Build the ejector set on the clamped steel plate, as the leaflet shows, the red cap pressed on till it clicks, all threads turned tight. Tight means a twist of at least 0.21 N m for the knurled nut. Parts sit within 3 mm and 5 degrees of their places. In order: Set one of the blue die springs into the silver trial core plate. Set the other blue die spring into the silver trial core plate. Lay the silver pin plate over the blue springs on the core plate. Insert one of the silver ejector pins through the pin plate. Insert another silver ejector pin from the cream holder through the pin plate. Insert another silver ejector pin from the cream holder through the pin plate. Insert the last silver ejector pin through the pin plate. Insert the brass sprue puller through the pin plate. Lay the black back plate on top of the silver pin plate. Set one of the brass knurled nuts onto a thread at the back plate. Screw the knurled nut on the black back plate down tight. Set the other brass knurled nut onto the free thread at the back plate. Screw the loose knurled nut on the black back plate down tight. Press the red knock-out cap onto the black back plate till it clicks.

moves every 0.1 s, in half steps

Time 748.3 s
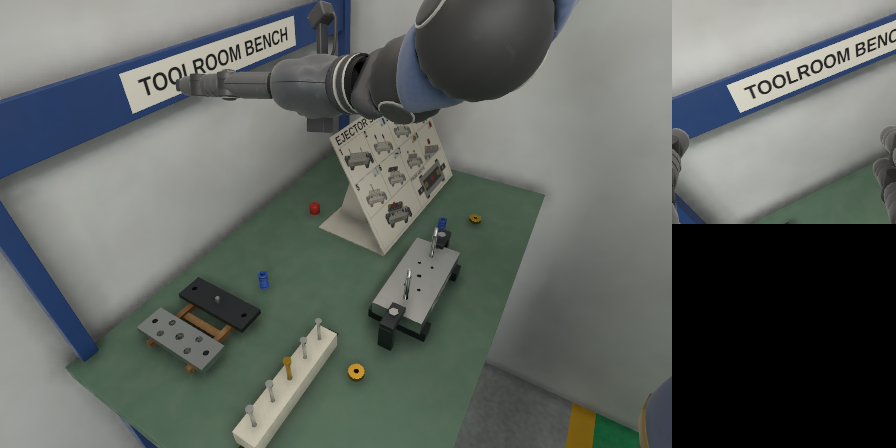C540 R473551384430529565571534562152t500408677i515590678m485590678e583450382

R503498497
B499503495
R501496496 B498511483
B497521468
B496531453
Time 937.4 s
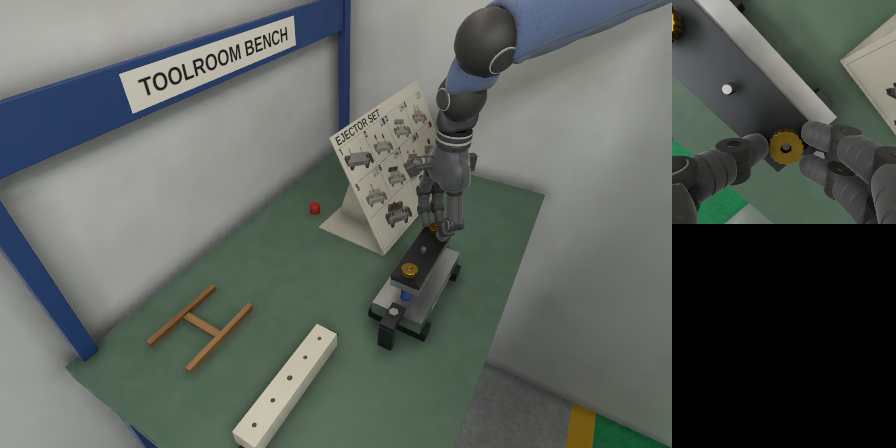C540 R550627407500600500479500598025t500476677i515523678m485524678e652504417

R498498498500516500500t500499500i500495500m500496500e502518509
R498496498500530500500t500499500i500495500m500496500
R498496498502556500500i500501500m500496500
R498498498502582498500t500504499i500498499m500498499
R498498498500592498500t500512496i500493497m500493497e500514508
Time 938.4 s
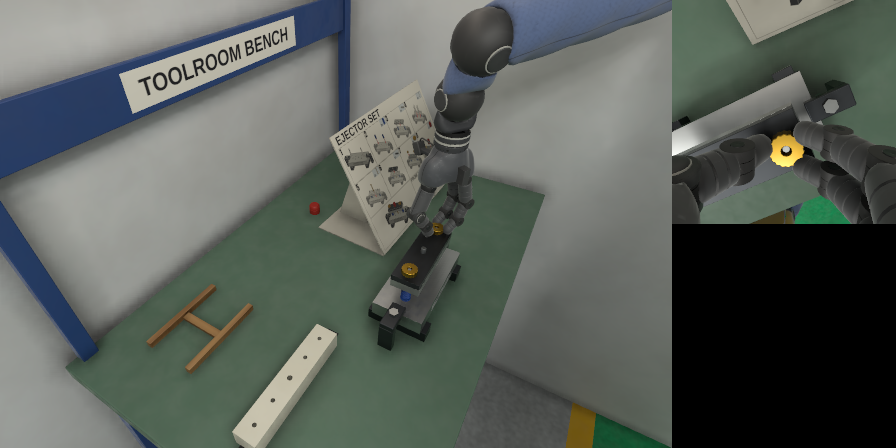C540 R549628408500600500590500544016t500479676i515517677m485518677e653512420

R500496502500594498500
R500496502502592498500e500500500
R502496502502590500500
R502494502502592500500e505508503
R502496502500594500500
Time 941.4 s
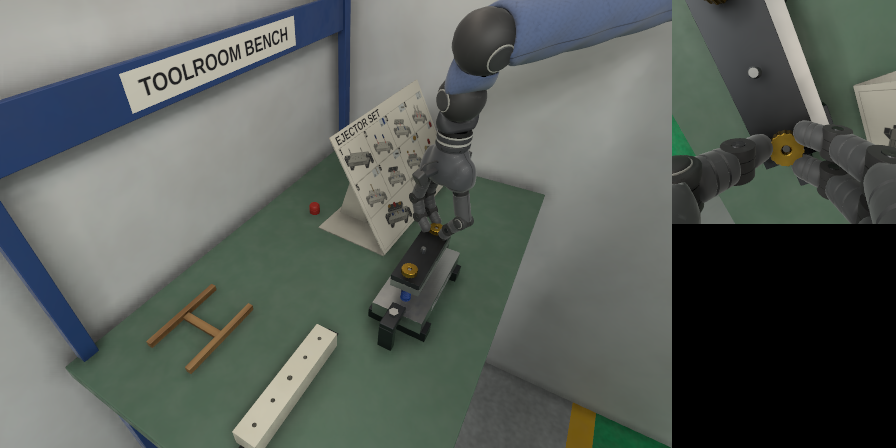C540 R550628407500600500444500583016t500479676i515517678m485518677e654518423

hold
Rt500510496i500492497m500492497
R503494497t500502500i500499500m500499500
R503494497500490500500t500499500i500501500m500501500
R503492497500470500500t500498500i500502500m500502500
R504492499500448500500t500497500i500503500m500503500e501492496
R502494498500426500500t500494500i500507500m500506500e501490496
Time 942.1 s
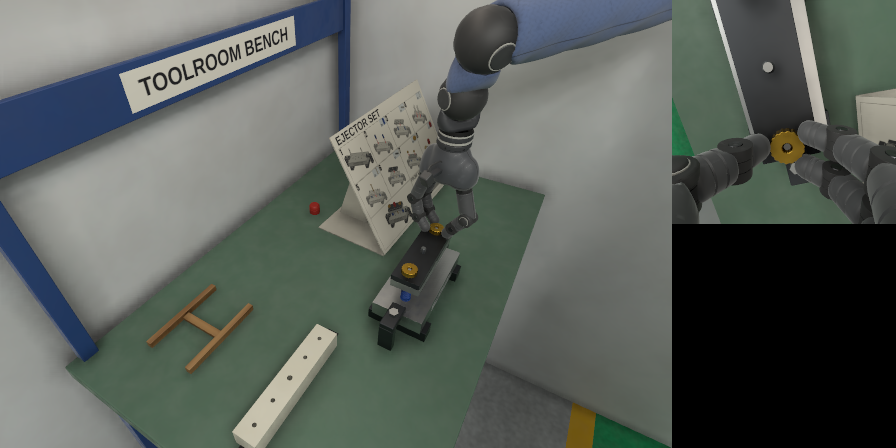C540 R550627407500600500427500569022t500476676i515521678m485521678e655517423

R502496498500412500500i500507499m500506500
R502498498500408500500i500506499e501492496
R502498500500408500500i500502500
R500496500500408500500
R500496500500408500500e498492498
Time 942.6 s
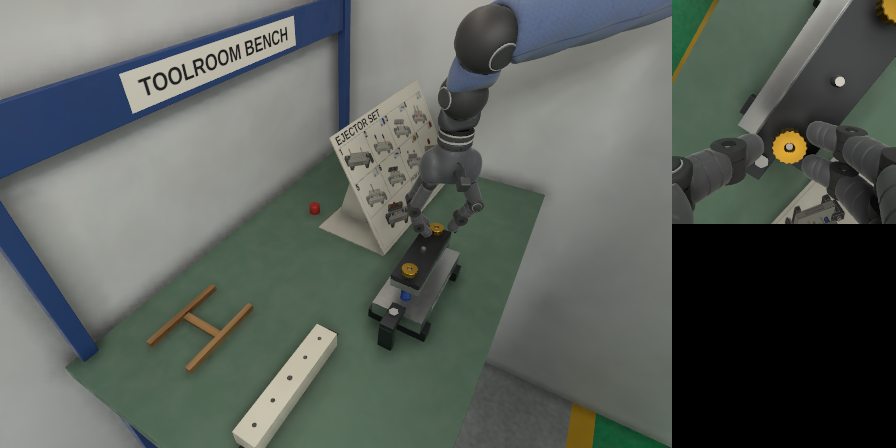C540 R551627408500600500401500489034t500471676i515528678m485527678e655515422

R500496500500408500500
R500496498500408500500e499492496
R498498498500408500500
R498498500500408502500m500501500e497490495
R498498500500408500500
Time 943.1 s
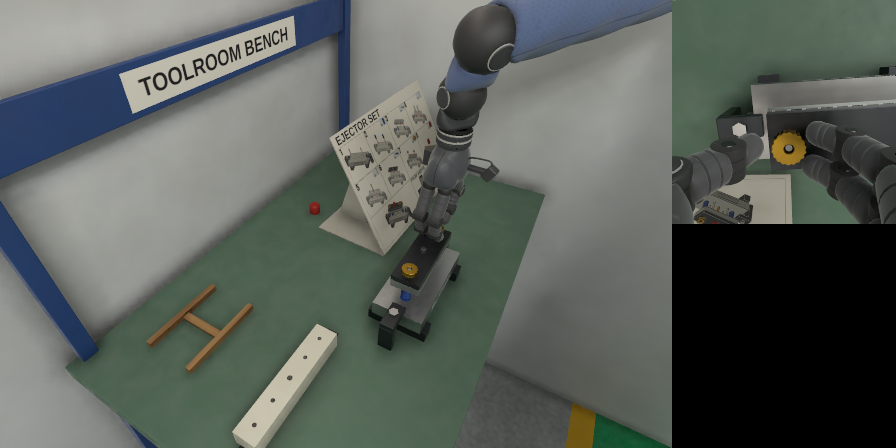C540 R550627409500600500446500416034t500471676i515528678m485527678e654511420

R498496498500408500500
R498496498500408500500e497492495
R498496498500408500500
R498496498500408500500e497488495
R497496497500408502500
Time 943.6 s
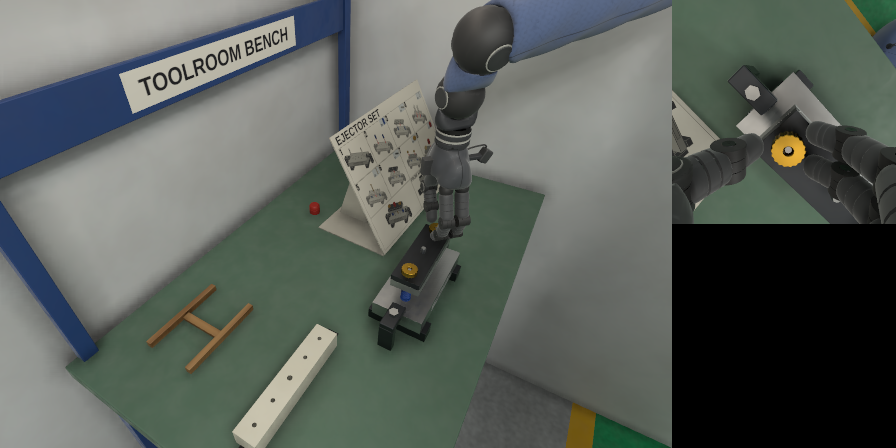C540 R550627409500600500532500405034t500471676i515528678m485528678e652507418

R497498495500408502500e497488493
R499498496500406500500
R499496496500404500500
R497496495500404500500e495488495
R499496496500404500500
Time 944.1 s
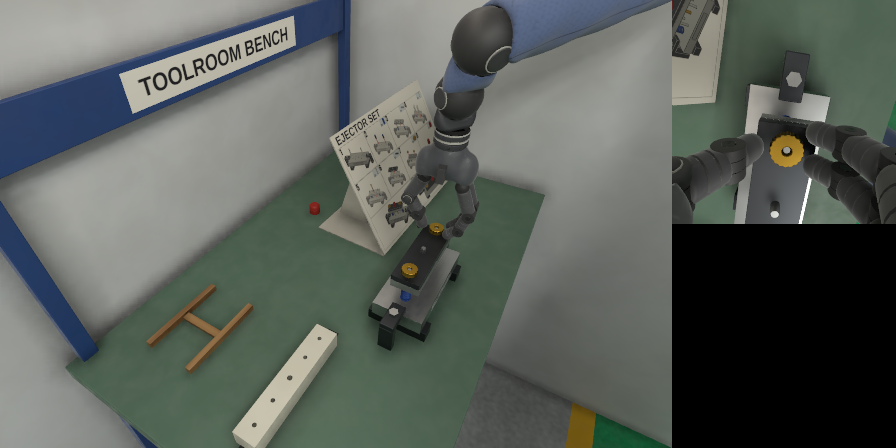C540 R549627409500600500595500467034t500471676i515528678m485528678e651503416

R499496494500404500500e495486493
R499498494498404502500
R501496494498404502500e498486491
R503498495500404500500
R501496494500402500500
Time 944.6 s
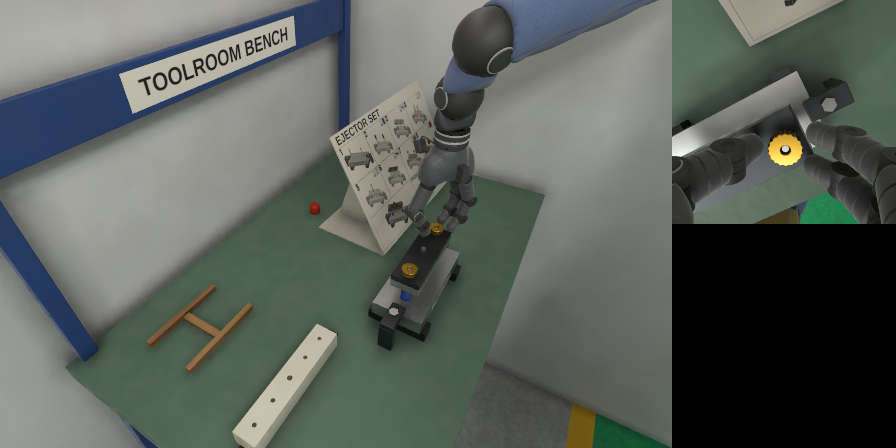C540 R549627408500600500583500556034t500471676i515528678m485528678e649498413

R501496494500404502500e498488491
R501496496500404502500
R503498497500404500500
R503500495500408500500
R503500497500422500500e509524516
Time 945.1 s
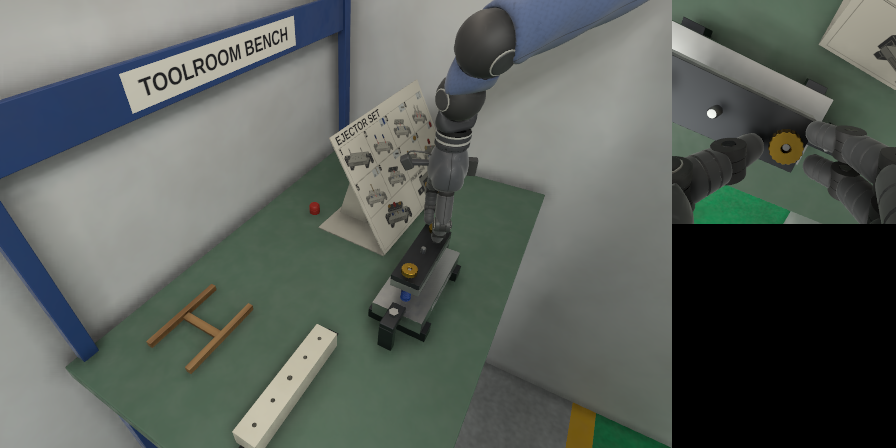C540 R550628407500600500505500600034t500471676i515527678m485528678e648494411

R502498498500442500500e517552533
R500500498500468500500
hold
R499496494500500500500
hold
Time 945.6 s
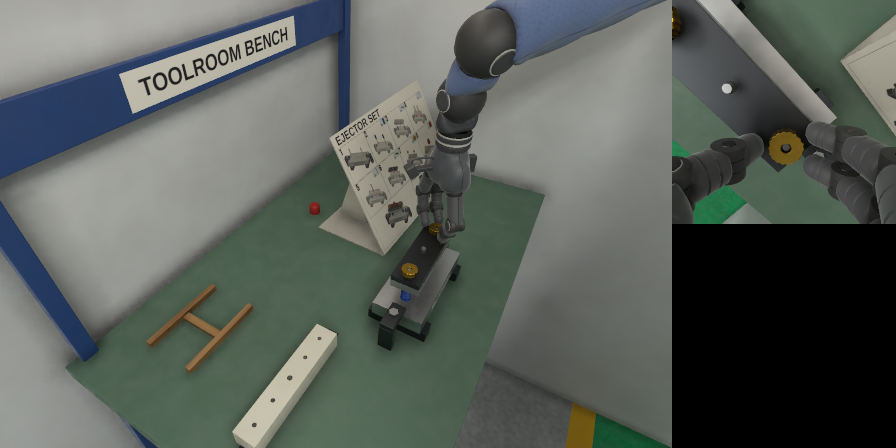C540 R550628407500600500478500597034t500471676i515527678m485528678e650500414

Rt500505500i500495500m500496500
Re504520511
R499498496t500505500i500495500m500496500e507528516
R499498496500502500500t500505500i500495500m500496500e505526513
R499496496500506500500t500505500i500495500m500496500e504524511
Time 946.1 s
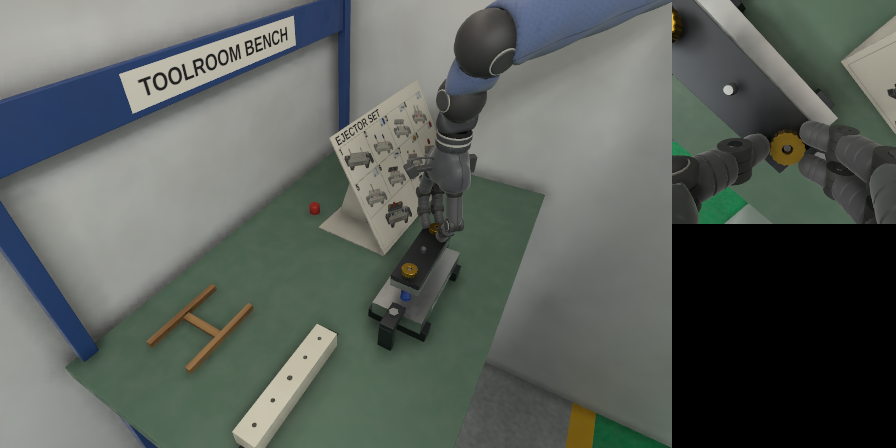C540 R550628407500600500478500598023t500477677i515522678m485523678e651504416

R499496496500518500500t500499500i500499500m500496500
R498498498500532500500t500504498i500497498m500498499
R498498498500558500500t500511496i500492497m500492497
R498498498500582500500t500517494i500488496m500488496e500514508
R498496500502592498500t500517493i500488496m500487496
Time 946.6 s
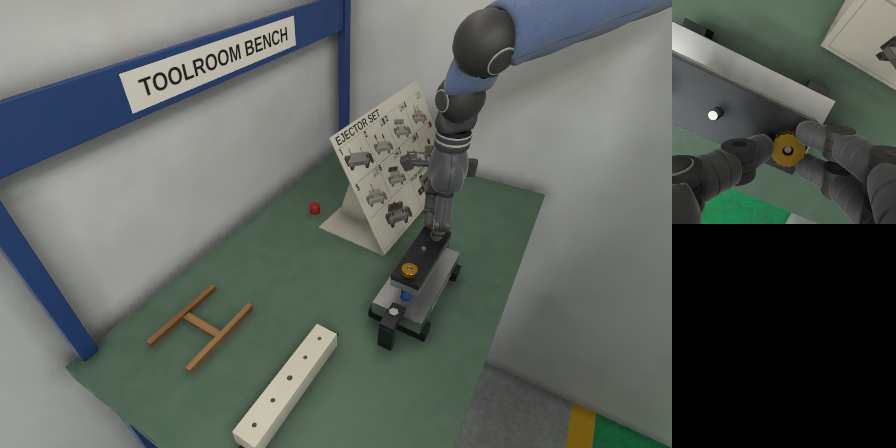C540 R549628407500600500523501597017t500480676i515519677m485521677e652507418

R498496500502594498500t500517493i500488496m500487496
R498496502500594500500t500518493i500487496e504520509
R500496502500594500500
R500496502502594498500
R500496502502592498500e503514507
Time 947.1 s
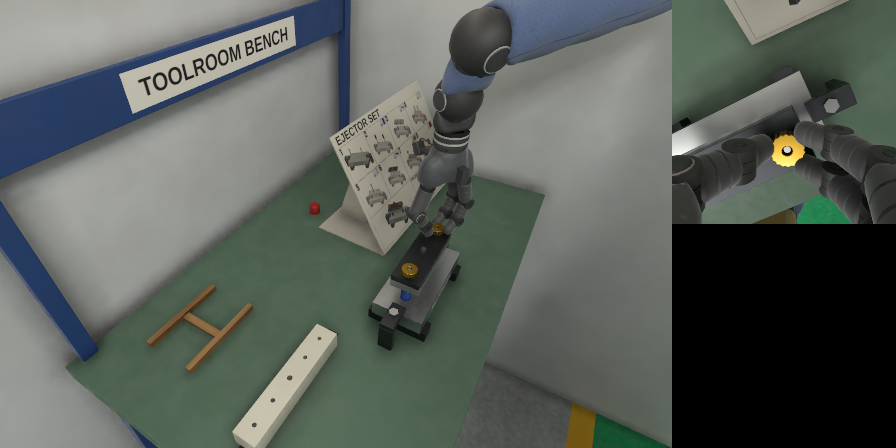C540 R549628408500600500591500542016t500480676i515518677m485520677e652511420

R500496502500592500500
R502496502500594500500e507514506
R503496503502594500500e502498498
R503496503502590498500
R503496503500590498500e503510505
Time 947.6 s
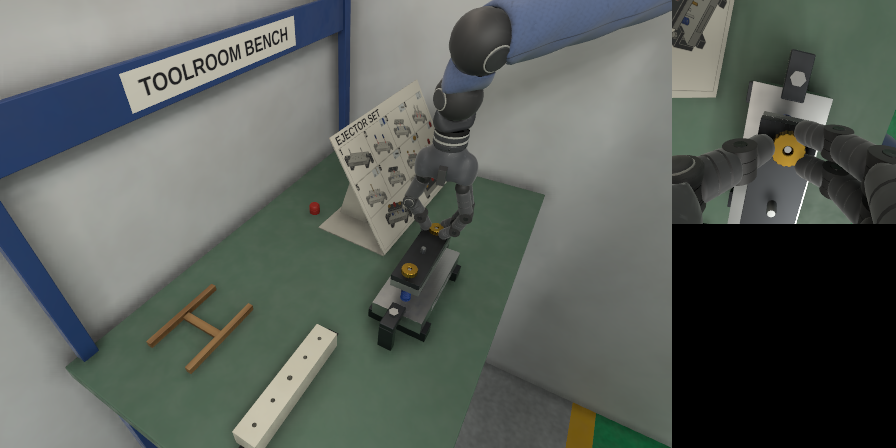C540 R549628408500600500590500457016t500481676i515518678m485520678e652513421

R503496503500592500500
R506496501502594500500i500487495m500486495e507516506
R506496501502594498500
R506496499502592498500e505514505
R506496499500592500500
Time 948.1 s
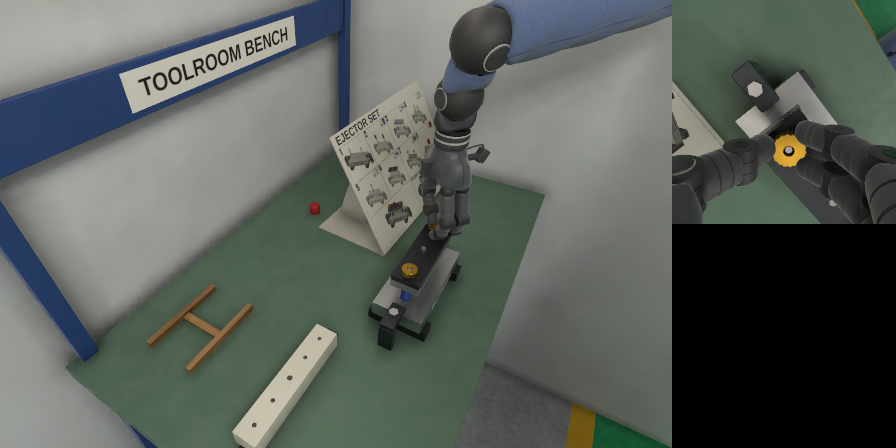C540 R550628409500600500523500403016t500481676i515518678m485521678e654516422

R506496499500594500500e507514506
R507496497500594498500
R505496495502592498500
R505496495502594498500e503512505
R503496495500594498500
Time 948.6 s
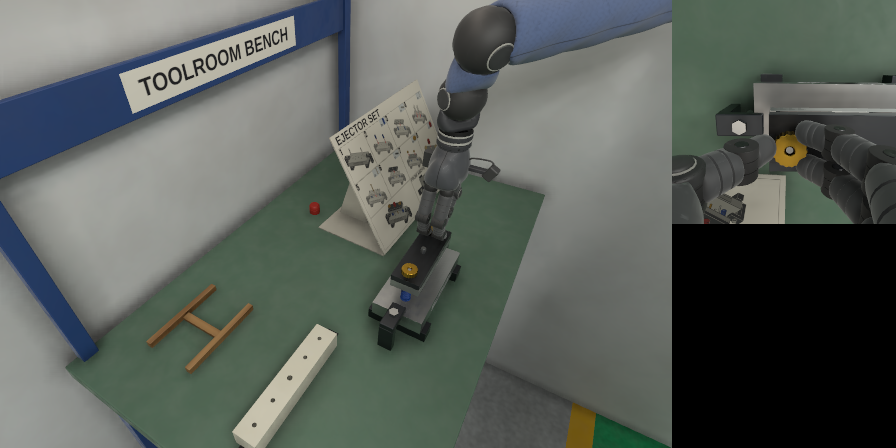C540 R551628408500600500438500422016t500482676i515519678m485522678e655519423

R503496495500594498500e501512504
R501496494500592500500
R501496496502580500500t500515493m500483494e500496498
R501496496502562498500
R501496496500536498500
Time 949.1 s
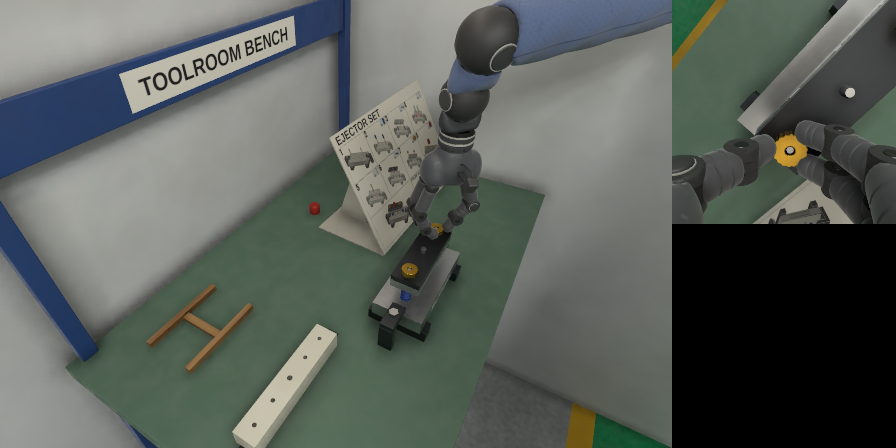C540 R551628407500600500401500487016t500482676i515518678m485522678e655520423

R500496500500514500500
hold
hold
hold
R500496498500528500500e501492496
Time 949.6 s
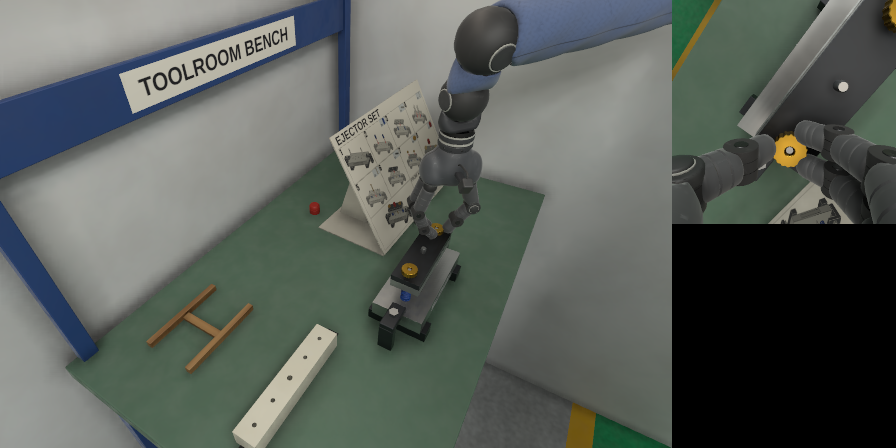C540 R551628407500600500400500493016t500482676i515518678m485522678e655520424

R500496498500550500500e498474489
R500496498500536498500
hold
hold
R500496500502534500500e504504501
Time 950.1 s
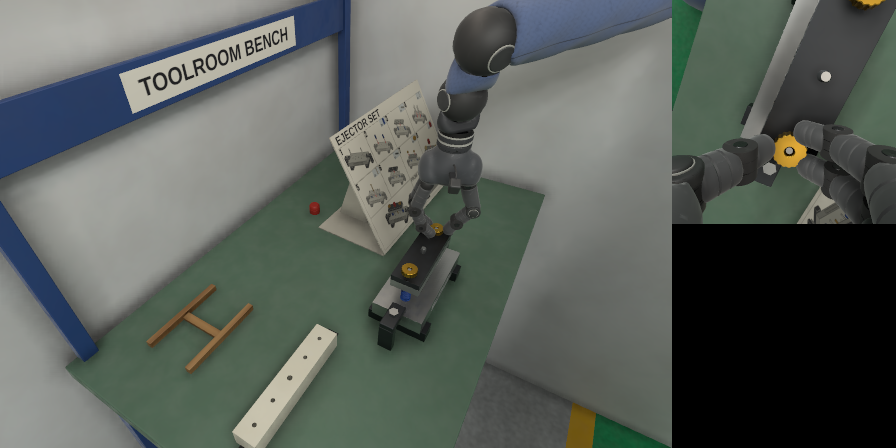C540 R551628407500600499401500517016t500481676i515517678m485522678e654516422

R500496498502568500500
R500496500502580500500e503510505
R502496502500576500500t500516493i500491496m500480492
R503496503500548500500t500517493i500492496m500482494
hold
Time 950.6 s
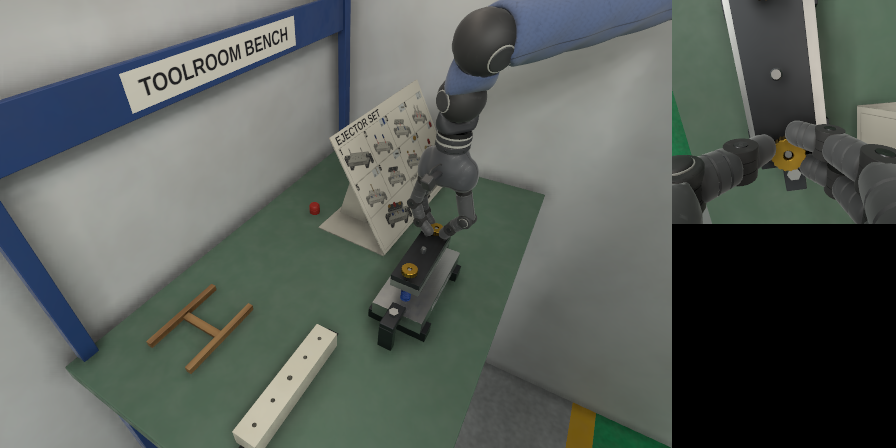C540 R549628406499600500426500567014t500482675i515510676m485525678e654518423

hold
hold
Rt500509497i500497499m500490498
R507494506500498498500t500499500i500499500m500499500
R509494506500480498500t500499500i500502500m500501500
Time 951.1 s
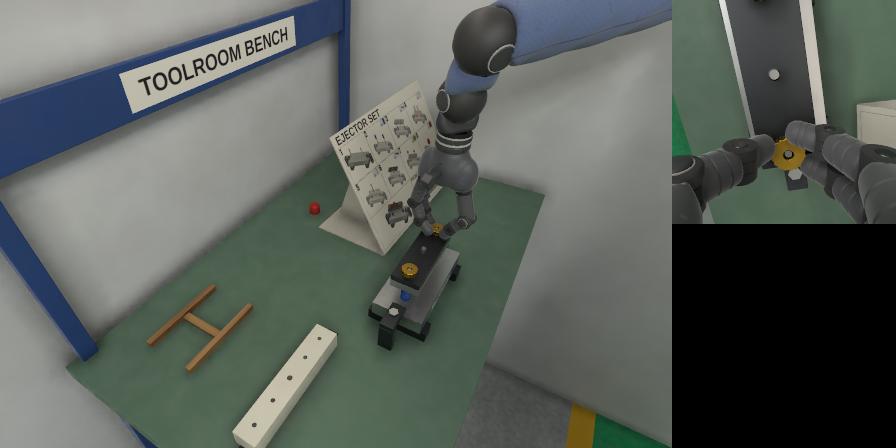C540 R549628406500600499427500568015t500481676i515511676m485525679e654518423

R509494506500458500500t500498500i500503500m500503500e505494497
R509494506500434500500t500497499i500504499m500504499e507490495
R509494506502416500500t500493500i500511500m500506500e505494497
R507496506502408500500t500493500i500513500m500502499e503494497
R503496505500406500500t500495501i500512501m500498500e501490496
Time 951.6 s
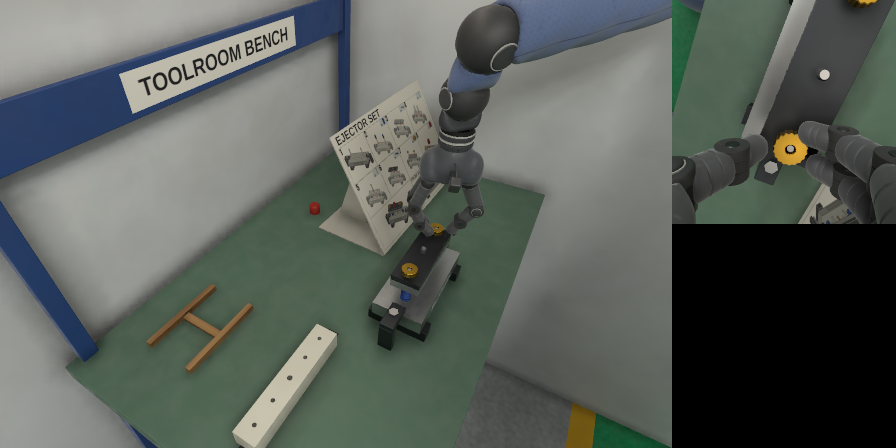C540 R551627407500600500401500510031t500474676i515523677m485531679e655515422

R502496502500406500500i500510501
R500496500500406500500i500504501m500498500e498492498
R498498498500406500500i500499501
R498498500500408500500i500497500e497490495
R498500500500412502500i500497500
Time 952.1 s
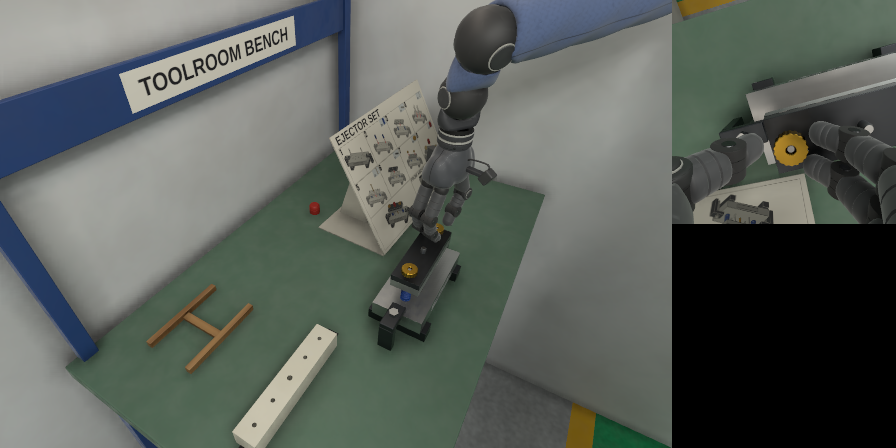C540 R551627409500600500430500428035t500472676i515529678m485528678e654512420

R498498500500426502500
R500498500500446500500e496494499
R500498498500472500500
hold
hold
